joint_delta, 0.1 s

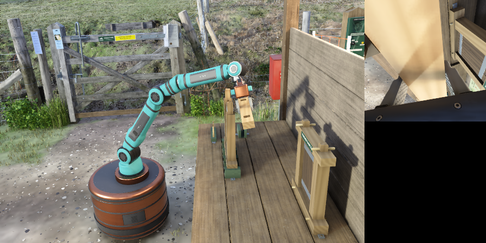R joints -1 30 45 -18 86 68, 995 -57 408, 32 -31 -90, 90 40 18, 56. Base. Camera 1536 -1554 1011, -49 78 -38, 86 50 -8

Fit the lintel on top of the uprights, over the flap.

R462478484488547497490
